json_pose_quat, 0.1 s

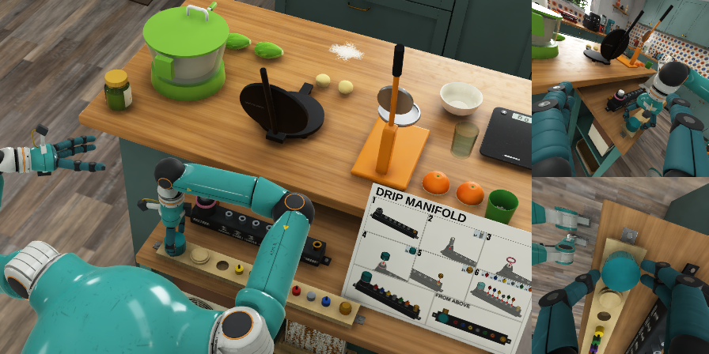R 402 93 851, 0 0 -100, 94 34 1, 56, tips 0 -37 146, 12 36 147, -12 36 147. L 407 301 1054, 65 -75 -14, -68 -65 33, 126, tips 0 75 145, 12 -74 147, -12 -74 147. Base. Camera -696 -577 2365, 66 26 -71, 40 -92 3
{"right": {"position": [0.402, 0.093, 0.851], "rotation": [0.001, 0.574, 0.819, 0.003], "gripper": 0.056, "thumb": [0.000, -0.037, 0.146], "index": [0.012, 0.036, 0.147], "middle": [-0.012, 0.036, 0.147]}, "left": {"position": [0.407, 0.301, 1.054], "rotation": [0.369, 0.730, -0.194, 0.541], "gripper": 0.126, "thumb": [0.000, 0.075, 0.145], "index": [0.012, -0.074, 0.147], "middle": [-0.012, -0.074, 0.147]}, "base": [0.000, 0.000, 0.000]}

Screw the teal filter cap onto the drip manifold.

{"right": {"position": [0.402, 0.093, 0.849], "rotation": [0.001, 0.574, 0.819, 0.004], "gripper": 0.048, "thumb": [0.000, -0.032, 0.146], "index": [0.012, 0.031, 0.147], "middle": [-0.012, 0.031, 0.147]}}
